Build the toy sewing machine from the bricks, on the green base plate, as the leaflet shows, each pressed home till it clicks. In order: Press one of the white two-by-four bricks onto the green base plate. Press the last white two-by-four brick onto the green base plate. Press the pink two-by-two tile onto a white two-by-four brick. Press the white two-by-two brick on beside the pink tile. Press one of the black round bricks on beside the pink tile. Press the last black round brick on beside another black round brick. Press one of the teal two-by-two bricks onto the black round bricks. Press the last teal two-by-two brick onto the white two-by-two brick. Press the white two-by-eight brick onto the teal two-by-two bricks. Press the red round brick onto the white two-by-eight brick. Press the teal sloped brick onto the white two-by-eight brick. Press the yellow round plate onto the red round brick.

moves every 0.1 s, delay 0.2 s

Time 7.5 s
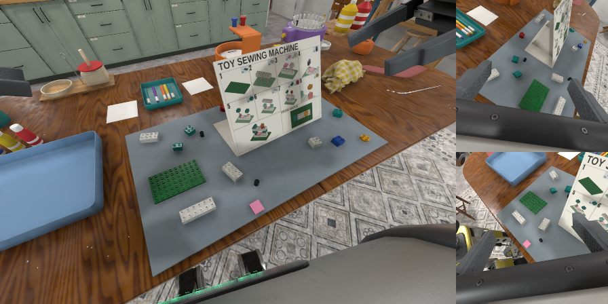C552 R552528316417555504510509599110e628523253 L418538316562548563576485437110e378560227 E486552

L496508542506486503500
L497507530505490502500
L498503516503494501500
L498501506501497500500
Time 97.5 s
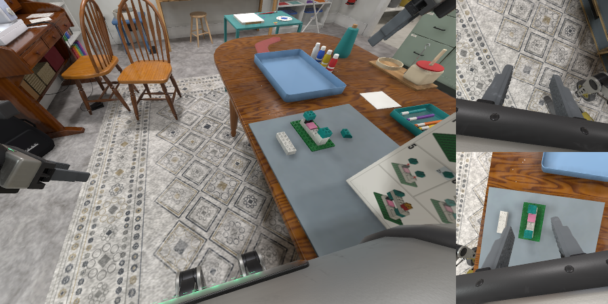C552 R592540364473589537580500560054e617531285 L414585298516590540593500463054e372534212 E486552

B499500449
R501500500 L501500501 B499500440
B500500433
R501500499 B500500429
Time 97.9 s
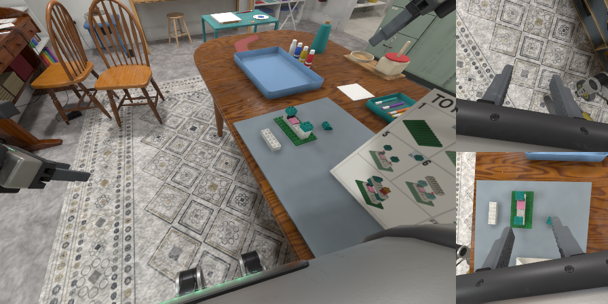C552 R592540364473589537580500560054e617531285 L414585298516590540593500463054e372534213 E486552

B500500426
B500500425
B500500426
B500500429
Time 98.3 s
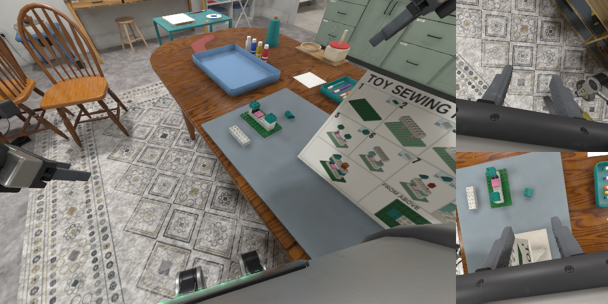C552 R592540364473589537580500560054e617531285 L414585299516590540593500463054e372535213 E486552

B500500435
B500500442
B500500451
R499500501 B500500461
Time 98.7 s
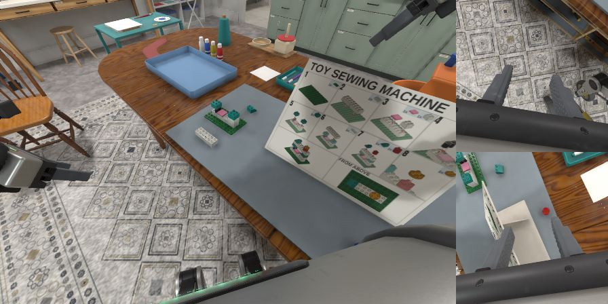C552 R592540364473589537580500560054e617531285 L414585299516591540593500463054e372535213 E486552

B500500472
L499500499 B500500484
R498500501
L499500499
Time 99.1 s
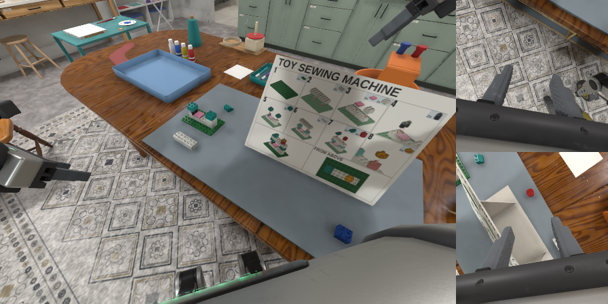C552 R592540364473589537580500560054e617531285 L414585299516591540593500463054e372535213 E486552

hold
hold
hold
R511501507501497501500
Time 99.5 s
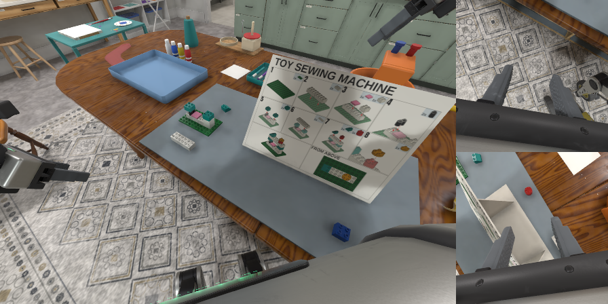C552 R592540365473589537580500560054e617531285 L414585298516590540593500463054e372534212 E486552

R524503515502494502500
R534507519503492503500
R539511520504490503500
R540518517504490502500
